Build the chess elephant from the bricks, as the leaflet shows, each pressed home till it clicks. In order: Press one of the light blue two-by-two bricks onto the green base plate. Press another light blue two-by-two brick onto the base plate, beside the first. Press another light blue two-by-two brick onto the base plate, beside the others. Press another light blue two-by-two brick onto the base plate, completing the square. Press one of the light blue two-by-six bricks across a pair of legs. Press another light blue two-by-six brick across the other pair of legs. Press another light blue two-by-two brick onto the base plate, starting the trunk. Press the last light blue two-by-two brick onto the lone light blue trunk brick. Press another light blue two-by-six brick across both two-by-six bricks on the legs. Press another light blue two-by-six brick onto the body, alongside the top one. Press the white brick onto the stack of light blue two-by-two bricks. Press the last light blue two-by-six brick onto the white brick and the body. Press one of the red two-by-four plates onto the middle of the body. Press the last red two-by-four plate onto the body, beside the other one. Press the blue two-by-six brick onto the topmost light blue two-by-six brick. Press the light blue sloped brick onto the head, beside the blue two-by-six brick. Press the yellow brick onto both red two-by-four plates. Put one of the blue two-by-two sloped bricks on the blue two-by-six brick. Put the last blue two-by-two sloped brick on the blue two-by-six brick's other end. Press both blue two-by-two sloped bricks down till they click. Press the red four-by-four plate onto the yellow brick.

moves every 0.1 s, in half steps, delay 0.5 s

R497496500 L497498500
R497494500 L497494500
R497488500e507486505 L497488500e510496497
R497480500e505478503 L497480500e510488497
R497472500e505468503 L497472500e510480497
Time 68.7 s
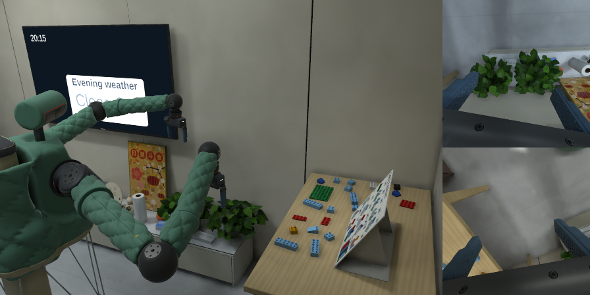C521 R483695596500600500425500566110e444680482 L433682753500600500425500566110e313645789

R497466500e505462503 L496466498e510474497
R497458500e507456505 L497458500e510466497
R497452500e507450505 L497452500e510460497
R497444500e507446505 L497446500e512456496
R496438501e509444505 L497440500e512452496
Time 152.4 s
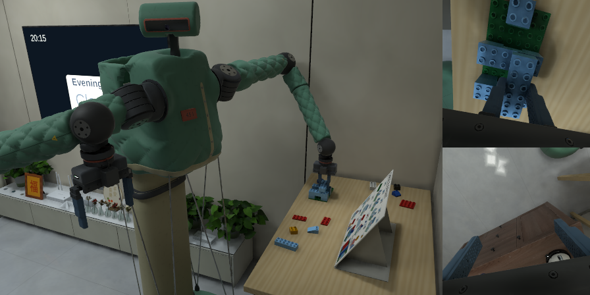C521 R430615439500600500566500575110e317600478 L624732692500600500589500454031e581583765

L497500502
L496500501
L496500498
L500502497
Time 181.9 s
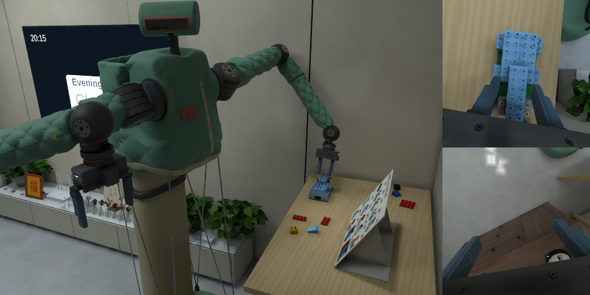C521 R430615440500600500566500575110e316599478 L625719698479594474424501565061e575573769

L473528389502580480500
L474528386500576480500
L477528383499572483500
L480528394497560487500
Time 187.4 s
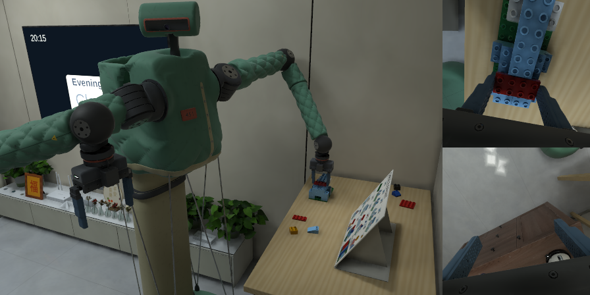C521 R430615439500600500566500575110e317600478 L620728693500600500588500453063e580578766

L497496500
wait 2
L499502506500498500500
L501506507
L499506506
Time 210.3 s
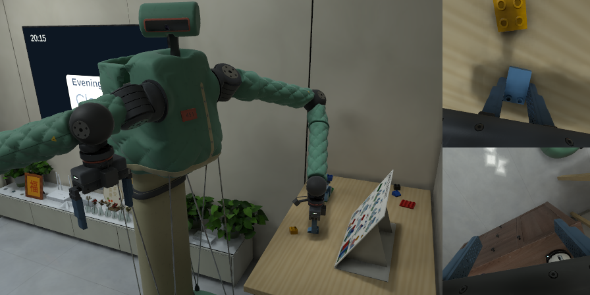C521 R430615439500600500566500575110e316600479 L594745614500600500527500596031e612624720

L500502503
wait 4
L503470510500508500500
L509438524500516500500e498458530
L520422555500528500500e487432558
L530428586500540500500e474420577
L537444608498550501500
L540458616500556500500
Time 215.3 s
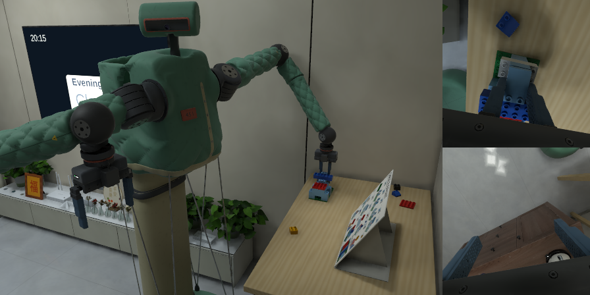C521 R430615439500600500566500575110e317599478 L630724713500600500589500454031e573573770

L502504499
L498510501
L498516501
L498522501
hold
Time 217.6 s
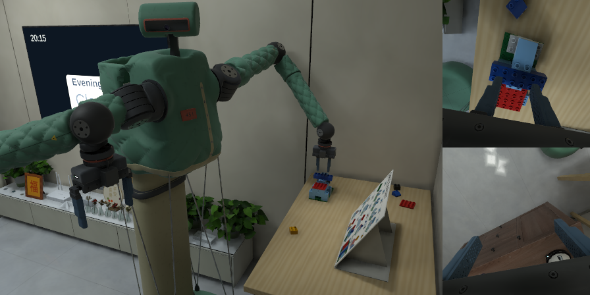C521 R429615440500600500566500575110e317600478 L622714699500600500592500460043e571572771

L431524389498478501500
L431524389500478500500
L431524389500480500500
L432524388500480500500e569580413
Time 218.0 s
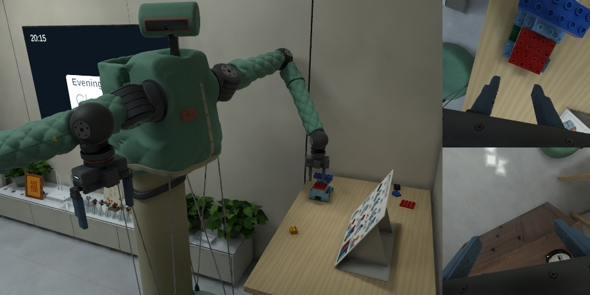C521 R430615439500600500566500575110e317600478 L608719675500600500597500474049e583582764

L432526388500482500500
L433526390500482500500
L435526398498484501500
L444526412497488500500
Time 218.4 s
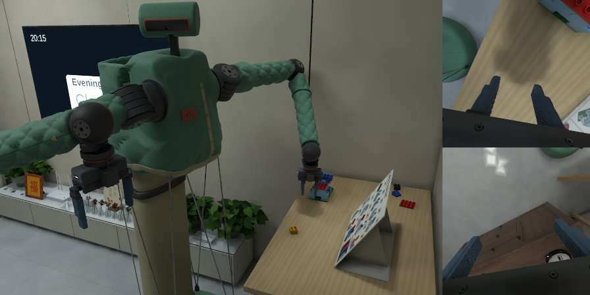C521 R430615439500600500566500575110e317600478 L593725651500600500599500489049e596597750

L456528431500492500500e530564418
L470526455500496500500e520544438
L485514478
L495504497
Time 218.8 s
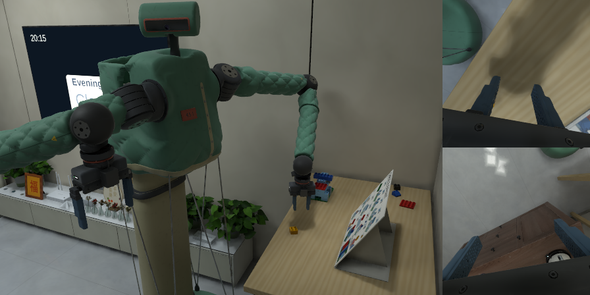C521 R430615439500600500566500575110e317600478 L579730627500600501600500503049e608615730

hold
hold
hold
hold
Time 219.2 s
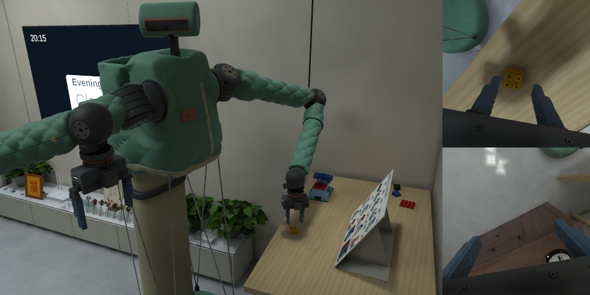C521 R430615439500600500566500575110e316600479 L571736613500600500600500508049e612625718

L501500502
L502502503
hold
hold
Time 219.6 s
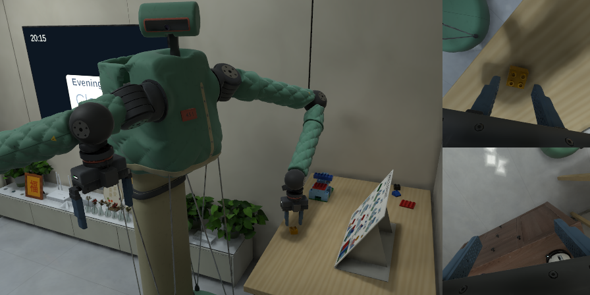C521 R430615439500600500566500575110e316600479 L571736613500600500600500508049e612625718

hold
L500518503500502500500
L500538503
L500540503500502500500
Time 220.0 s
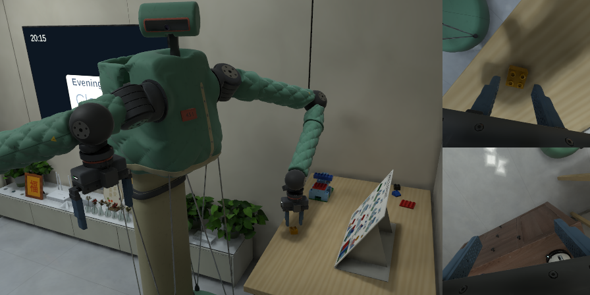C521 R430615439500600500566500575110e316600479 L571737613500600500600500508049e612625718

L501528502
L498514501
L498506501500500500460
L500502503500500500460
L501500502499500498460
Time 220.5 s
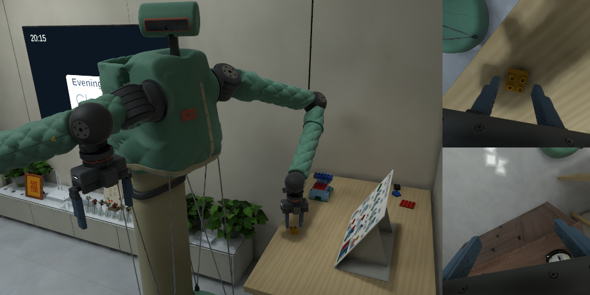C521 R430615439500600500566500575110e316600478 L571742613500600500600500507049e612628716

L501498502499500498460
L501498502500500500490
L500498503498500501490
L501494504498500501490
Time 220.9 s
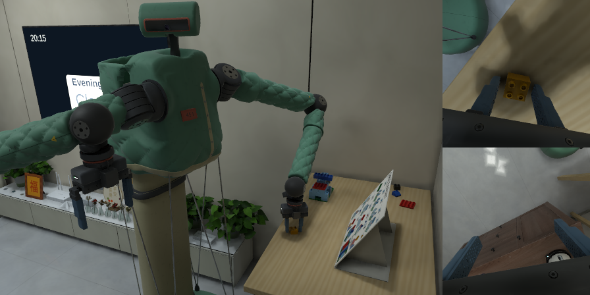C521 R430615439500600500566500575110e316600479 L571745613500600501600500507049e612629715

L504472512500502500500
L514450524500506500500
L531440552500510500500
L545448579500514500500
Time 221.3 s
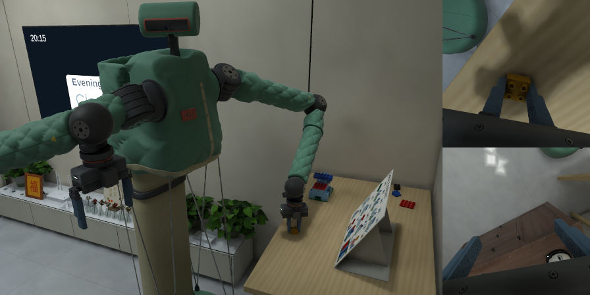C521 R430615439500600500566500575110e316600479 L571745613500600500600500507031e612629716

L557458595500518500500
L560464603500520500500
L560470603500522500500
L562472601500522500500
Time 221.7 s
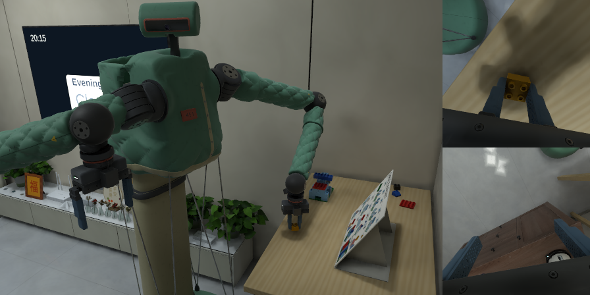C521 R430615439500600500566500575110e316600479 L574738617500600500600500504031e611622723

L564472605500524500500
L562470601500524500500
L562470601502522499500
L561472600500522500500
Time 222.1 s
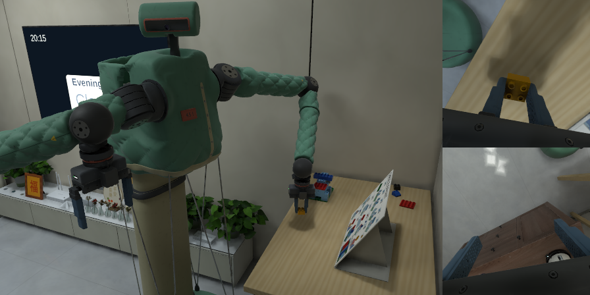C521 R430615439500600500566500575110e316600479 L585730636500600500600500490031e602604743

Re502496496 L562474604500522500500e443450550
L559476601500520500500
L557480592502516499500
L550492583502514499500
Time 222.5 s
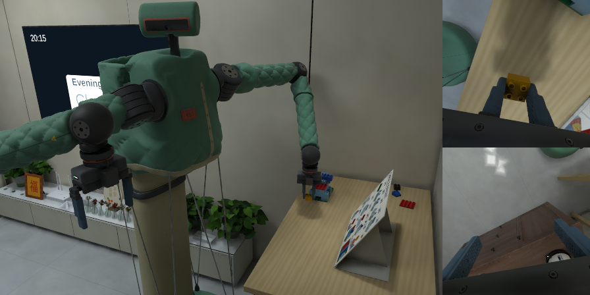C521 R430615439500600500566500575110e317600478 L599724658500600500596500473031e590589757

L537508560
L521520540500504500500
L510524520
L503522508
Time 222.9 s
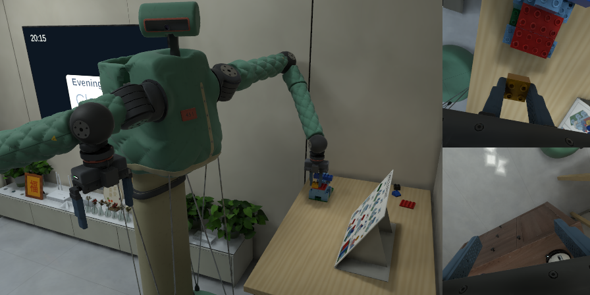C521 R430615439500600500566500575110e317600478 L612719679500600500591500459031e578579767

L500516503
L497510500
L497504500
L497502500
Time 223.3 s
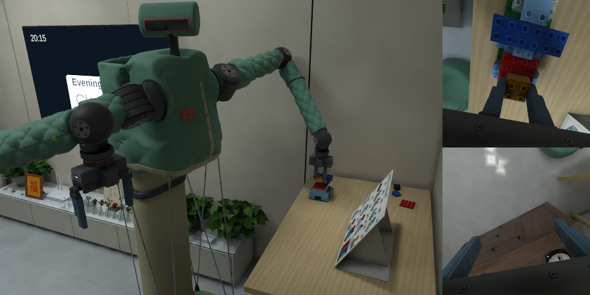C521 R430615439500600500566500575110e317599478 L619722690500600500589500454031e577577768

hold
hold
hold
hold
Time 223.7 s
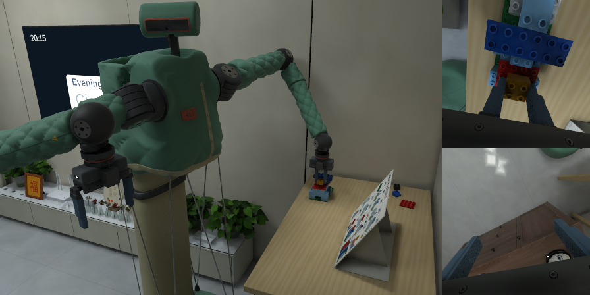C521 R430615439500600500566500575110e317600478 L619725690500600500589500454031e579578767

hold
L497496500
hold
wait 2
L498500501
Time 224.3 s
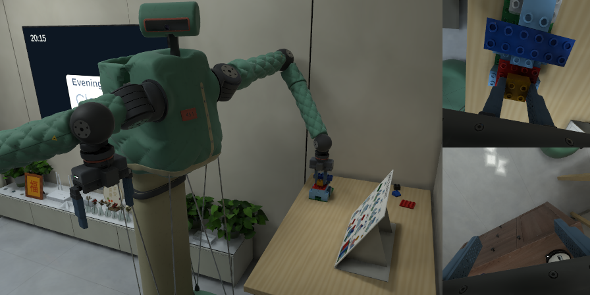C521 R430615439500600500566500575110e317599478 L619725690500600500589500454031e579579767

L498504501
L498508501
L498506501
L500502503
hold
L497500502
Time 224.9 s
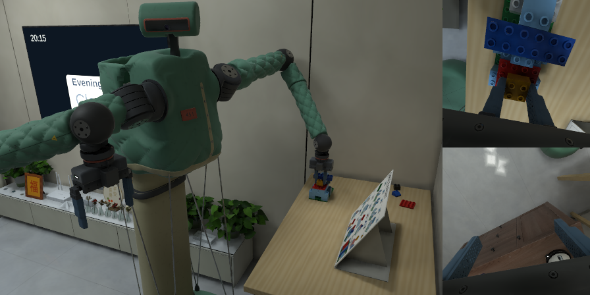C521 R430615439500600500566500575110e317599478 L619726690500600500589500454031e579579766

L496500501
L496500498
L500500497
L502504499
L498508501
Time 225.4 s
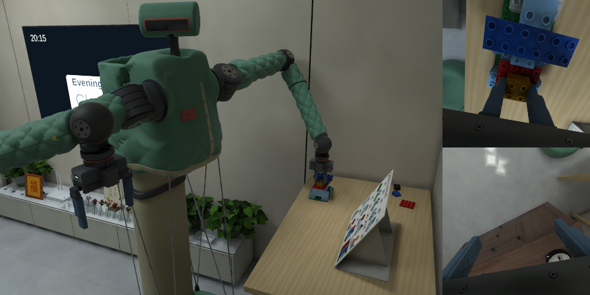C521 R430615439500600500566500575110e317599478 L619727690500600500589500454031e580579766

L500512503
L500516503
hold
hold
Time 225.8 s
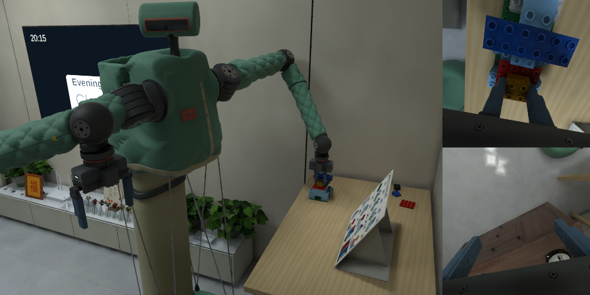C521 R430615439500600500566500575110e317599478 L619727690500600500589500454031e580580766

hold
L500504503
L498500501500500500512
L498498501
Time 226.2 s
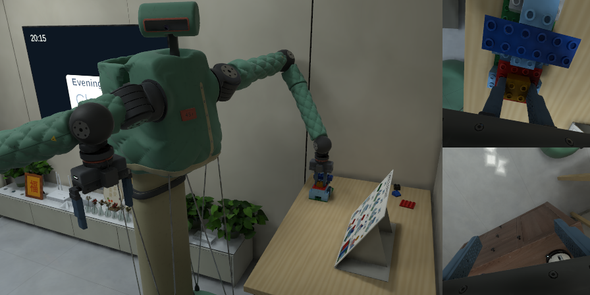C521 R430615439500600500566500575110e317599478 L619728690500600500589500454031e580580765

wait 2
L498492501
L501466502500498500500
L510440503500494500500e472484519
L540430502500488500500
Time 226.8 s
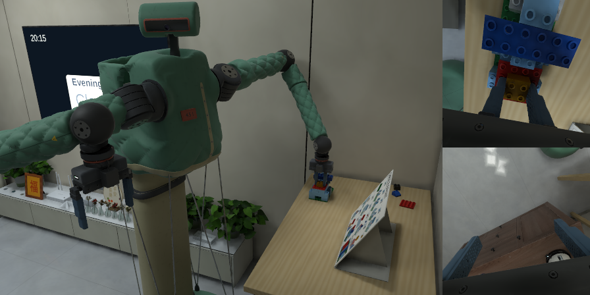C521 R430615439500600500566500575110e317600478 L619728690500600500589500454043e580580766

L573440499498482501500
L601468499498476501500
L614500499500474500504
L621520499500470500500
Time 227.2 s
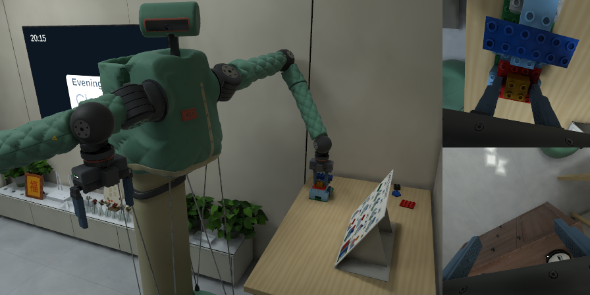C521 R430615439500600500566500575110e317599478 L619724690500600500589500455043e577577768

L621526499500468500503
L615526501502468499500
L617524500500468497500
L614524499500468497500
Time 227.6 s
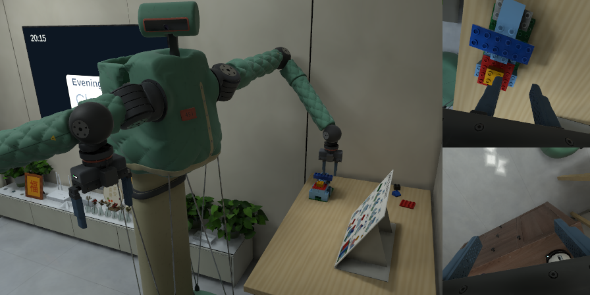C521 R429615439500600500566500575110e317599478 L635714690499600500595500468043e579579766

L614524499500468497500
L618526498500468497500
L617526500502470499500
L615526501502472499500e558550419
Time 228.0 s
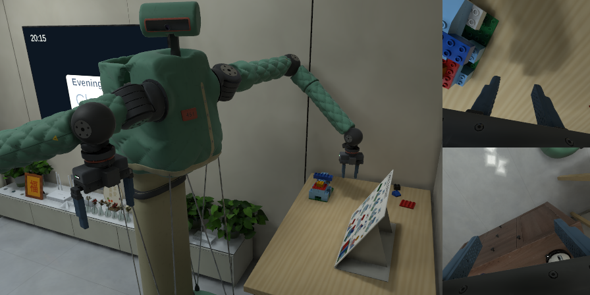C521 R430615439500600500566500575110e317600478 L662720690499600500600501491049e591588757

L614524499500474497500
L604524500500478497500
L587526500502482499500
L567526501502488499500
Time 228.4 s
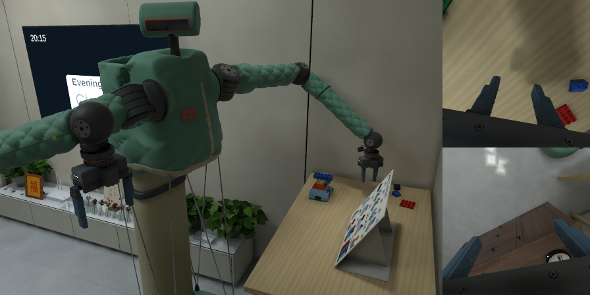C521 R430615440500600500566500575110e316600478 L686726689499600499599501514049e602599744

L544522501502492499500
L520514502
hold
hold
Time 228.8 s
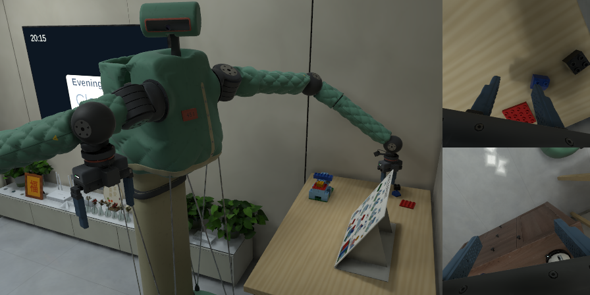C521 R430615440500600500566500575110e316600479 L710732689499600499595501531049e612609726

hold
hold
hold
L500516500
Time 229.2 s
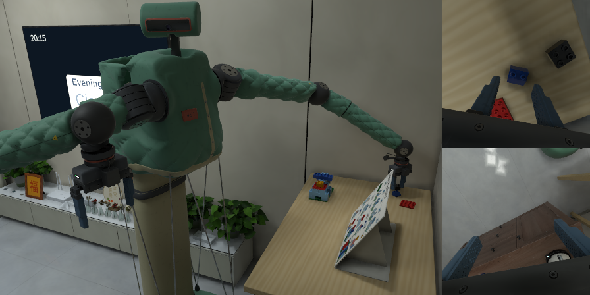C521 R430615440500600500566500575110e316600479 L718737689499600500593501536049e615615719

L500534500
L497536500
L498526501
L498514501
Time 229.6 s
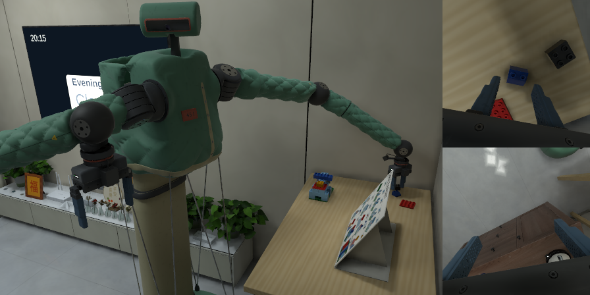C521 R430615440500600500566500575110e316600479 L718737689499600500593501536049e615615719

L497504500
hold
L497496500500500497460
L499496498499500498460
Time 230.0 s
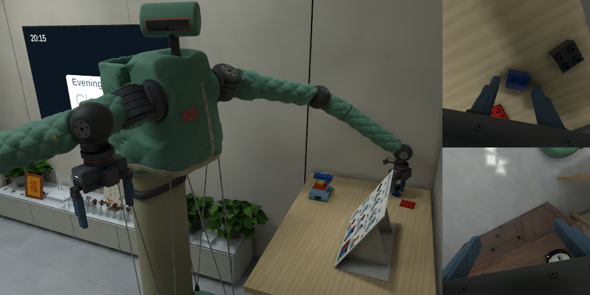C521 R430615439500600500566500575110e316600479 L718743689499600500593501536049e616620715

L497496500500500500460
L497496500500500500460
L497496500500500500490
L498496501500500500490
